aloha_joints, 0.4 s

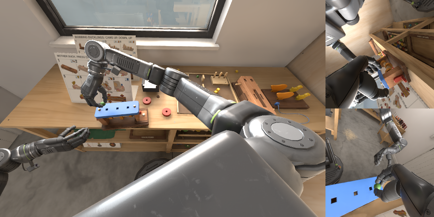R joints 71 3 -58 63 91 -90 -63, 470 81 182, 1 0 -100, -46 89 0, 12, tips 16 33 124, 24 60 125, 6 60 125, -10 43 56, -22 42 51. L joints 9 55 -17 99 126 -66 -167, 416 223 113, 70 -65 -31, 70 71 10, 59, tips 15 -10 124, 22 -84 125, 4 -84 125, -12 -85 122, -27 -86 109. Torso joints 324. Base. Head -27 55. Camera 65 -30 603, 49 -26 -83, -46 -89 1
[0.154, 0.965, -0.297, 1.727, 2.197, -1.145, -2.910, 0.62, 0.015, -0.010, 0.124, 0.022, -0.084, 0.125, 0.004, -0.084, 0.125, -0.012, -0.085, 0.122, -0.027, -0.086, 0.109, 1.245, 0.045, -1.009, 1.105, 1.580, -1.571, -1.096, 0.12, 0.016, 0.033, 0.124, 0.024, 0.060, 0.125, 0.006, 0.060, 0.125, -0.010, 0.043, 0.056, -0.022, 0.042, 0.051, 0.324, 0.000, 0.000, 0.000, -0.475, 0.968]

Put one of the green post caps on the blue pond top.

[0.154, 0.963, -0.299, 1.726, 2.195, -1.144, -2.911, 0.62, 0.015, -0.010, 0.125, 0.021, -0.084, 0.125, 0.004, -0.084, 0.125, -0.012, -0.085, 0.122, -0.027, -0.086, 0.109, 1.301, -0.066, -1.134, 0.892, 1.652, -1.479, -1.224, 0.01, 0.017, 0.047, 0.120, 0.023, 0.054, 0.122, 0.006, 0.053, 0.122, -0.010, 0.043, 0.056, -0.022, 0.042, 0.051, 0.325, 0.000, 0.000, 0.000, -0.476, 0.967]
